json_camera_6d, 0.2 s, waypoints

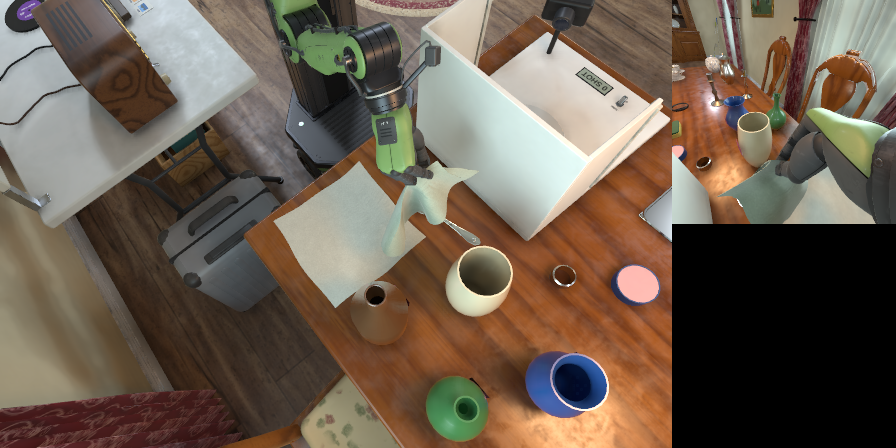R 153 -82 764, 57 39 72, -23 92 -31, 0, tips 13 36 124, 18 44 123, 6 45 63, -10 43 56. Camera 983, -14 -36 -92
{"arm": {"position": [0.153, -0.082, 0.764], "rotation": [0.788, -0.012, -0.615, -0.232, 0.920, -0.315], "gripper": 0.000, "thumb": [0.013, 0.036, 0.124], "index": [0.018, 0.044, 0.123], "middle": [0.006, 0.045, 0.063], "ring": [-0.010, 0.043, 0.056]}}

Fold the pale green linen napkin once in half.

{"arm": {"position": [0.152, -0.082, 0.764], "rotation": [0.788, -0.011, -0.616, -0.233, 0.920, -0.314], "gripper": 0.000, "thumb": [0.021, 0.075, 0.104], "index": [0.026, 0.011, 0.100], "middle": [0.006, 0.045, 0.063], "ring": [-0.010, 0.043, 0.056]}}
